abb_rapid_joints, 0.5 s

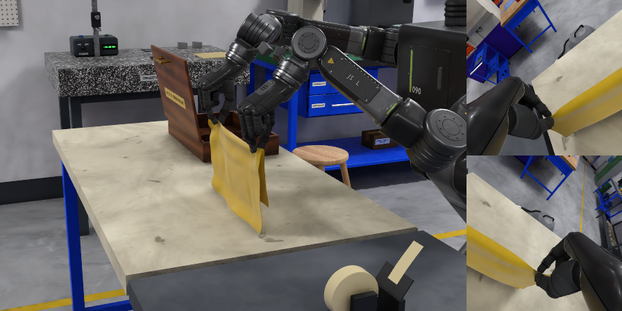R joints 103 26 -93 84 67 -74 63, 605 -85 183, 0 0 -100, 100 -1 0, 0, tips 16 36 123, 17 51 124, 6 45 63, -10 43 56, -22 42 51. L joints 72 24 -43 87 39 -96 36, 608 159 181, 0 0 -100, -100 1 0, 0, tips 16 -37 125, 17 -50 125, 6 -45 63, -10 -43 56, -22 -42 51. Torso joints 288. Base. Camera 1103 1321 535, -34 -90 -28, -93 36 0
T_ROB_R: MoveAbsJ [103.2,25.5,-93.0,83.8,66.9,-74.0,63.1], vmax, fine, tool0;
T_ROB_R: g_MoveTo 0.0;
T_ROB_R: Set_thumb [15.7,36.2,123.3];
T_ROB_R: Set_index [16.9,50.6,123.8];
T_ROB_R: Set_middle [6.3,44.7,63.0];
T_ROB_R: Set_ring [-10.4,43.1,55.7];
T_ROB_R: Set_little [-21.8,41.8,50.9];
T_ROB_L: MoveAbsJ [71.8,24.3,-42.7,86.8,38.6,-96.2,36.2], vmax, fine, tool0;
T_ROB_L: g_MoveTo 0.0;
T_ROB_L: Set_thumb [15.6,-36.9,124.7];
T_ROB_L: Set_index [16.7,-50.4,125.3];
T_ROB_L: Set_middle [6.1,-44.8,62.9];
T_ROB_L: Set_ring [-10.0,-42.9,55.9];
T_ROB_L: Set_little [-21.8,-41.6,51.2];
Set_torso [287.7];
Set_base [0.0,0.0,0.0];

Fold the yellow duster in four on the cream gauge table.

T_ROB_R: MoveAbsJ [102.0,27.8,-93.7,90.2,64.5,-74.5,67.6], vmax, fine, tool0;
T_ROB_R: Set_thumb [15.8,43.9,121.2];
T_ROB_R: Set_index [17.8,43.7,121.0];
T_ROB_R: Set_middle [6.3,44.8,63.1];
T_ROB_R: Set_ring [-10.6,43.5,55.4];
T_ROB_R: Set_little [-21.2,41.3,51.3];
T_ROB_L: MoveAbsJ [68.1,26.4,-42.5,93.1,38.2,-97.3,38.8], vmax, fine, tool0;
T_ROB_L: Set_thumb [16.5,-50.7,120.1];
T_ROB_L: Set_index [19.0,-37.6,120.4];
T_ROB_L: Set_middle [6.1,-44.8,62.8];
T_ROB_L: Set_ring [-10.2,-43.2,55.7];
T_ROB_L: Set_little [-21.2,-40.8,51.5];
